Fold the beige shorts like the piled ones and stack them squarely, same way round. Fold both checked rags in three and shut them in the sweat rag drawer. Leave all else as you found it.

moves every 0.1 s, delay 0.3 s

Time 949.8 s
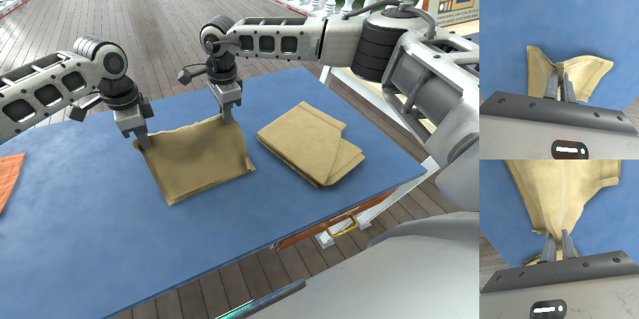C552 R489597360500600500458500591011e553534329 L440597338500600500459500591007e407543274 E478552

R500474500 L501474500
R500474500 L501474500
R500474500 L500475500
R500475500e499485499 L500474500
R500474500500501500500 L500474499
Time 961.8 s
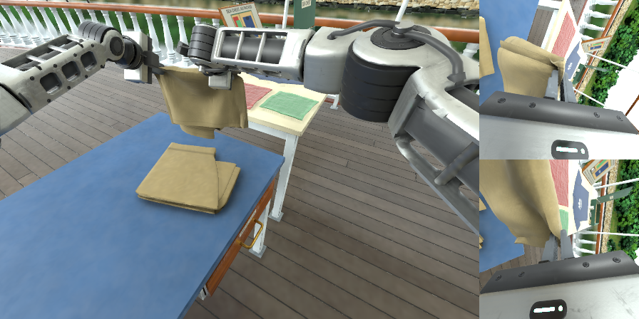C542 R492554401516550585509414550007e539522309 L439554411516551585509414550006e413535295 E495542

R501500500501500500500
hold
hold
L500500500501500500500
hold
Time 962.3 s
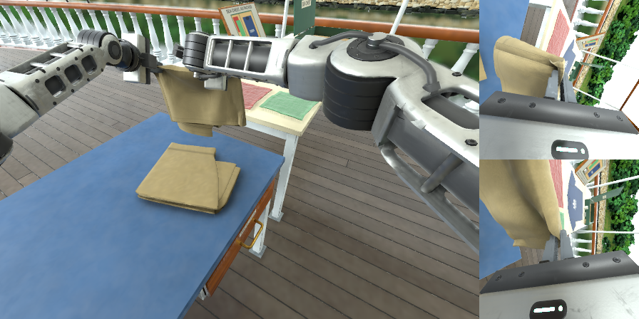C542 R490554404518546587509411545007e534524308 L437554414518546587509411545006e415537296 E495542

hold
hold
hold
hold
hold
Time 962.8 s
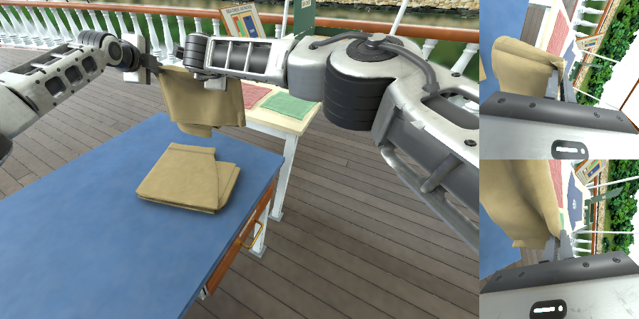C542 R490554404518545587509411545007e535524308 L437554414518546587509411545006e415537296 E495542

hold
hold
hold
hold
hold
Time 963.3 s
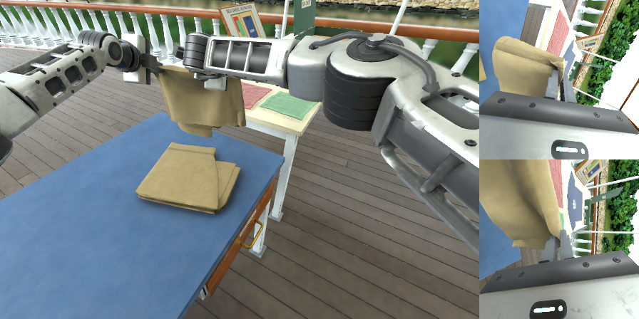C542 R490554404518545587509411545007e535524308 L437554414518546587509411545006e415537296 E495542

hold
hold
hold
hold
hold
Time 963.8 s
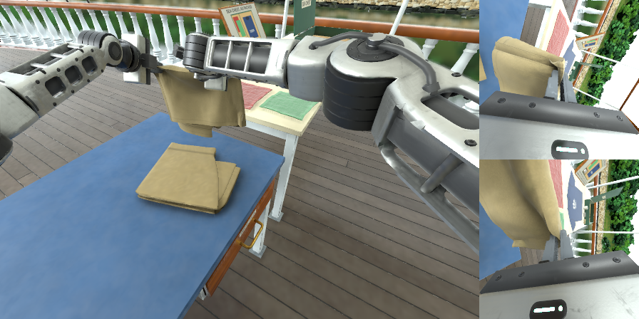C542 R490554404518545587509411545007e535524308 L437554414518546587509411545006e415537296 E495542

hold
R500507499 L499507499
R499515499 L499515499
R499519500500500500500 L498519500
R498518499 L499518500e499506500
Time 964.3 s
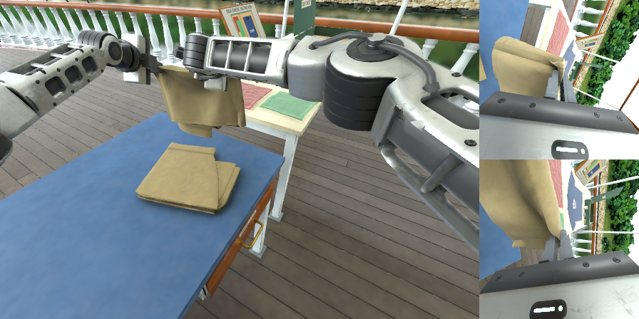C542 R490554404518545587509411545007e535524308 L437554414518546587509411545006e415537296 E495542

R499517498499500500500 L499517498500500500500
R499516498 L498516498
R498516497 L498516498
R498516497500500501500 L498516497
R498515496 L499515496
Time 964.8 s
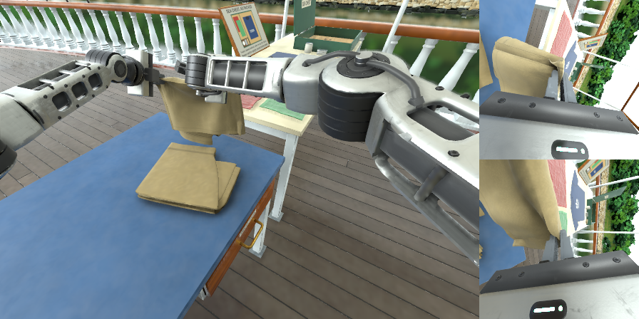C542 R490564403518546587509411545007e534529308 L437564414518546587509411545006e414541295 E495542

R499515495 L499514495
R499514494 L498514494500500500500
R499513492 L498514493
R499513491 L499514491
R498513490 L498513490
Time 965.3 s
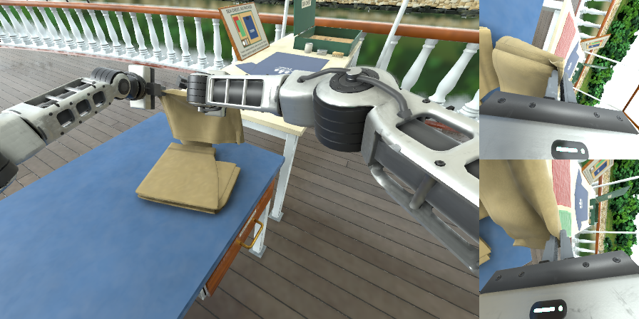C542 R489573401517547587510412546007e534533308 L436573412518546587509411545006e412545293 E495542

R498513490 L498513490
R499513489 L498513489
R498513489 L498513489
R497514488 L498513488
R497514486 L497514487
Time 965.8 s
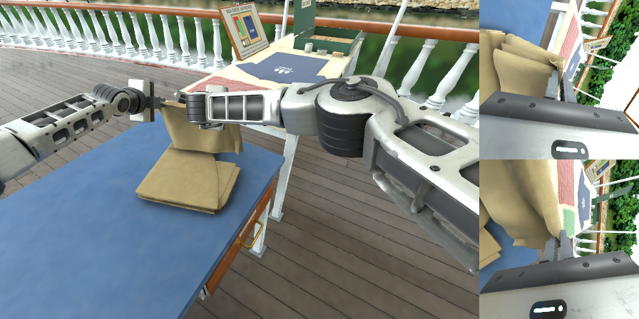C542 R488580396517547587510412546007e535535309 L435580407518546587509411545006e407550290 E495542

R497513485 L497514485
R497513484501500499500 L497513484501500499500
R497513483 L497513484
R497514482 L496513483501500500500
R497513482 L496513481
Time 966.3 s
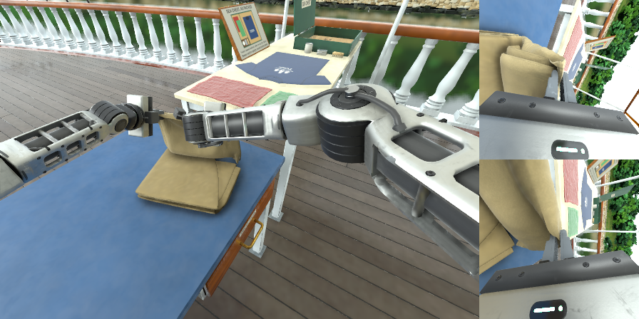C542 R486588389517547587510412546007e537538309 L434588400518546587509411545006e401555284 E495542

R496513481 L496514480
R496512481501500500500 L496512482
R497507488 L497507489
R499502496 L499502496
hold
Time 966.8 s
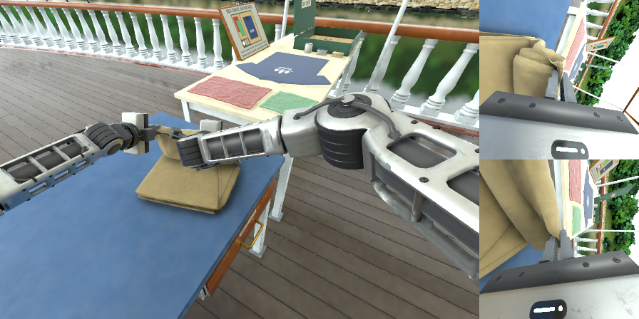C542 R484595379518546587509411545007e537541309 L432595390518545587509411544006e395561276 E495542

hold
hold
hold
hold
hold
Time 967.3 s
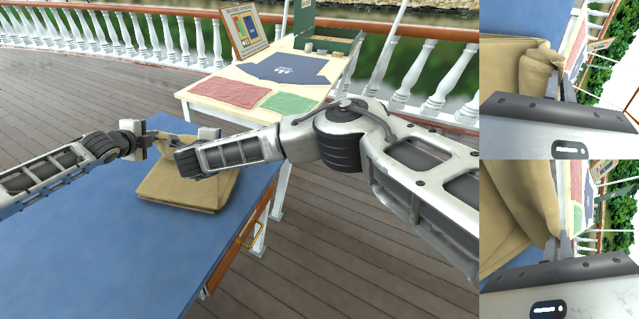C542 R484597376518545587509411544007e537542309 L431597387518545587509411544006e393562273 E495542

R500501499 L500500499501500500500
R499506493 L499506493
R497512486501500500500 L497512486
R496514483 L496513483501500500500
R496514483 L495513483502500500500
R496513484501501500500 L496513484
R497513485 L497513485
R497513485501500499500 L497512486501500500500
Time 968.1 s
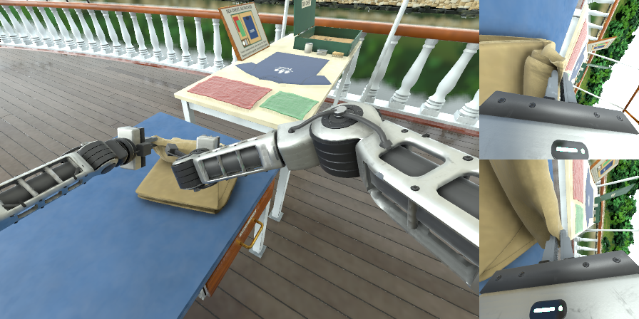C542 R483601371518545588509411544007e536544308 L430601382518544588509410544006e391566269 E495542

R497512485 L497512486
R497512485501500500500 L497512486501500499500
R497511487 L497511486
R498511487501500499500 L497511487502500500500
R498511487502500499500 L497510487
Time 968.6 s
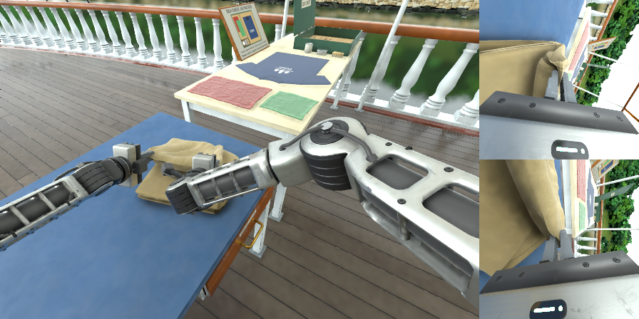C542 R481609363518543588509410543007e533549306 L428609374518543588509410542006e389571261 E495542

R497511488 L497511487502500500500
R498510488501500500500 L497510488
R498510488501500500500 L498510489501500499500
R497510488502500500500 L498509489502500499500
R497509489 L498510489502500500500
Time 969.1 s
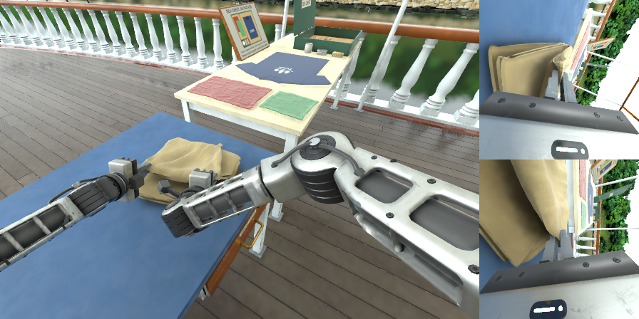C542 R479615356518541589508409540007e530554304 L426615366518541590508409540006e388576253 E495542

R498509490501500500500 L498509489
R498509490501500500500 L498509490501500500500
R498508491 L499508491502500499500
R499505494501500499500 L499505494
R500501498
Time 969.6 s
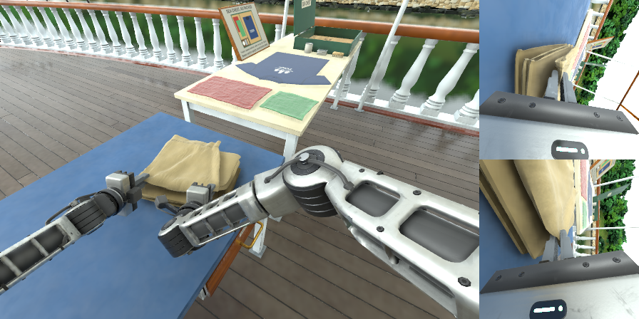C542 R478620350518539590508408538007e528558301 L425620360518539590508408538006e389580246 E495542

hold
hold
hold
R499501496 L500501496
R499501493 L499501493500500501500
R499501492 L499501492
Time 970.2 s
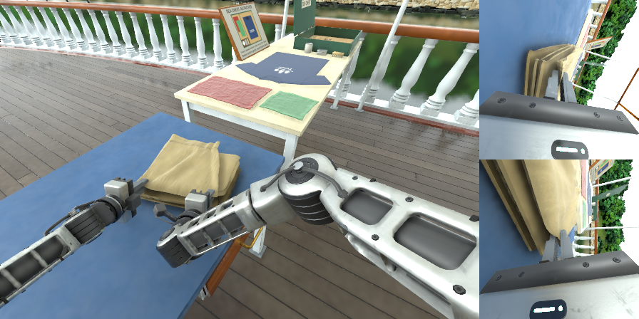C542 R478622347519538591507407537007e526560300 L425622358519537591507407536006e391583243 E495542

R500500493 L499501493
R500500495500500501500 L500501495
R500501497500500501505 L500500497499500500505
R500500498 L500500498
R500499499500500500504 L500499499500500500504
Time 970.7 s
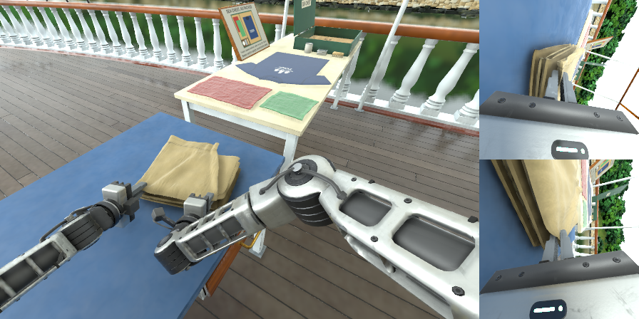C542 R477623344519538591507407537007e526561300 L424623355518537591508407536006e390583240 E495542

L500499500
R500499501500500500508 L500499500500500500508
R500498501 L500499500
L500499500
R500499498 L499499498
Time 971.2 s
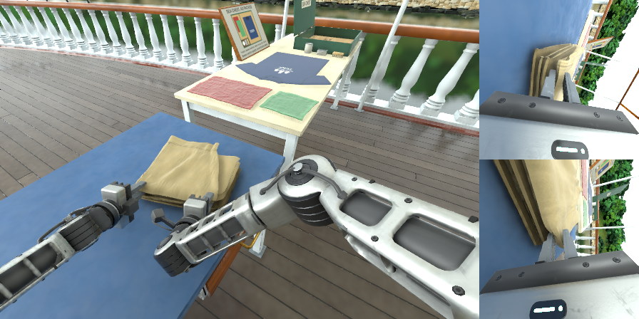C542 R477623343518538591508407537024e526561300 L425623354518538591508407537024e389582240 E495542

R500500496 L499499496499500500500
R499500493499500500500 L499499493
R498500490 L499499491
R497499488499500500500 L498500488499500500500
R497500487 L497500487
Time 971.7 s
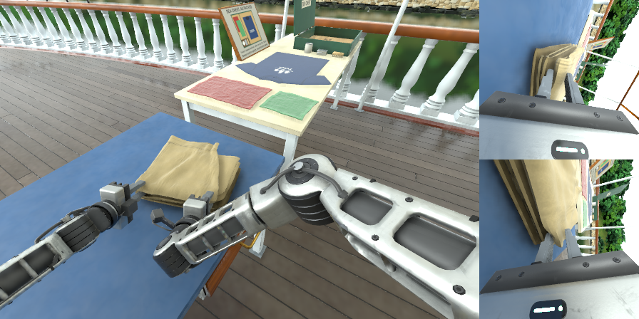C542 R477622342518538591508408537024e526561300 L424622353518539590508408538024e389582239 E495542

R497500487499500500500 L497500488
R497500488 L498500488499500500500
R498500490499500500500 L498499490
R498500491499500500504 L498499492499500501504
R499497493497500501500 L499498493497500501500
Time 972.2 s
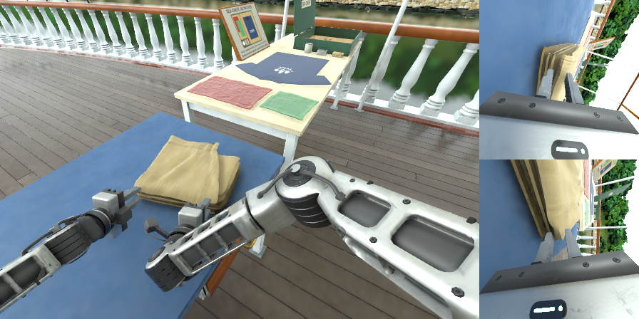C542 R476622336518540590508408539024e525561299 L423622346518540590508408539024e386580234 E495542

R499493495495500501505 L499494495495500501506
R500489497494500501500 L499489496494500501500
R499485496494500501504e503483508 L499485496493500501504e483473511
R499480496494500501500e503479509 L499481496493500501500
R499478497494500502504e504477509 L499478497494500501504
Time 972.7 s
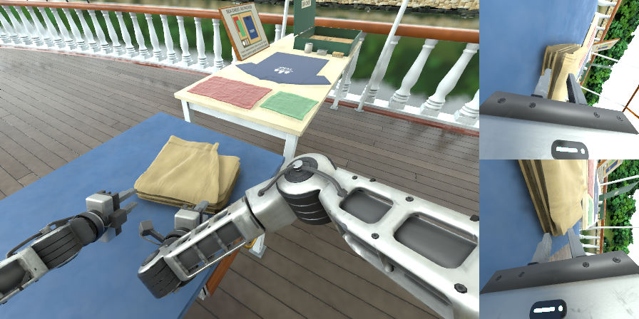C542 R475620332518545587509411544032e526560300 L422620342517545587509411544031e383576232 E495542

R500476498494501502500e507476509 L499476498494500502500
R500477499494500501500e504478507 L499477499494500501500
R500485500496500500500e502485504 L500486499
R500495500 L501496499499501500500
hold
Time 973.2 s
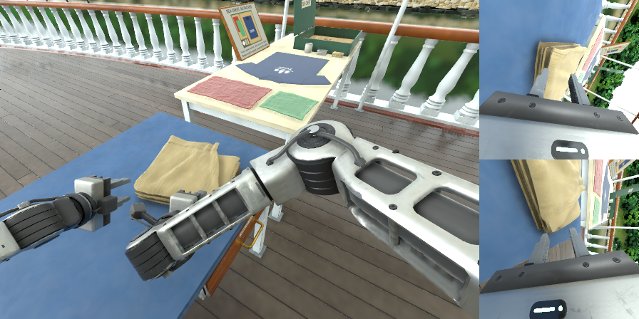C542 R475608330516556581512417554040e528549305 L422608341516556581511417555039e375562237 E495542

L500499501
hold
R502500500 L500498501499499500504
R512498499499498500500e508486505 L503492503495496500500
R524496499498496500500e519480509 L508484506490493499504
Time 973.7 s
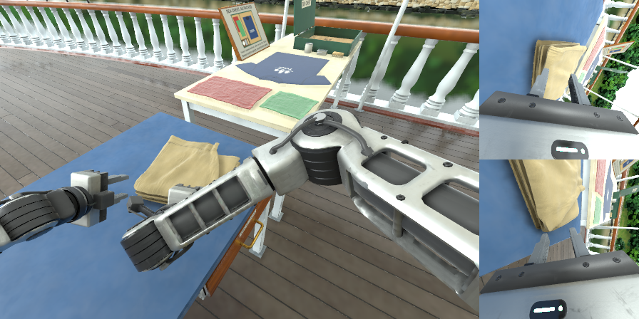C542 R475606330516558580512418556040e529545306 L422606341517558580512418556039e374558238 E495542

R529495500497496500500e528482510 L510480507488492498500
R530497499496496500503 L510481507487492498504
R529497499497495500500 L509482506487492498500
R529497499497495501500 L509483507488492499504
R529498499497496500500 L509484507488492499500
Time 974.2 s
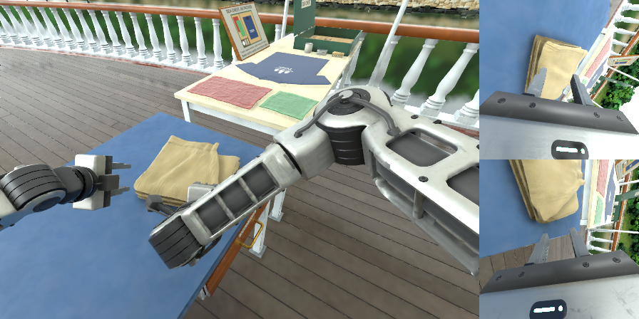C542 R485604329512560579509420560040e536539309 L425599343510569572504428569051e376559244 E495542

R528498500497496500500 L509485507487492498504
R528499500497496500500 L508487507487492498500
R529500499497496500500 L509488507488492499500
R529500499496496500500 L509489507490493499500
R529500500495496500500 L509489508492494498504
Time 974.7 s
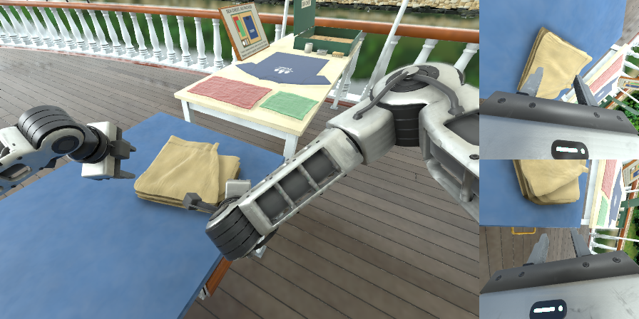C542 R501603329504565576504424565043e555533311 L430590347503584554490446584059e383560261 E495542

R528501500495496500500 L508490508493495498500
R528502500495497499500 L508490508493495499500
R529503500495497499500 L508491508493495499500
R529503500495496500500 L508492508492494499503
R528503500495496500500e541503479 L508492508492494499500
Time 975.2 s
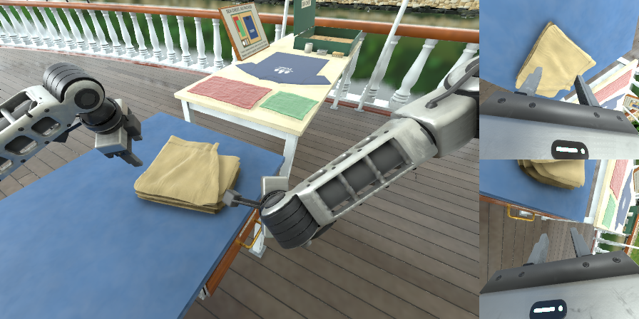C542 R517603328498571570498430571043e575527308 L435584351500592539478462590063e392558275 E495542

R528505500495497500500e546513474 L509493508493495498500
R529506500495497500500e544515470 L508494508493495498500
R529505500495496499500e539513468 L508494509493494499503
R528506500495496499500e535513467 L508495509493494499500
R526506501496496500500e528509469 L507497508493495499500
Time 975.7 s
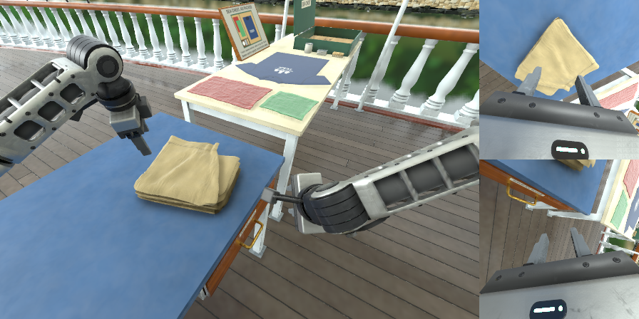C542 R533605329494577563493437577043e597527298 L440580355500597525468477592066e402553285 E495542

R516504501 L504498505496497499500
hold
R500500500 L499500500
hold
R501500500499500500500
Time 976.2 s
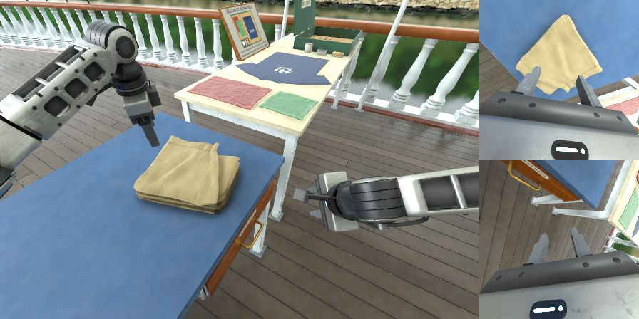C542 R545608329491581557488442581043e613533282 L443578359500599514460487591069e411549292 E495542

R499502500499499500500
R496507499498497500500
R493514498496493501500
R490520497495490502500e498511501
R487525496494487503500e498515501
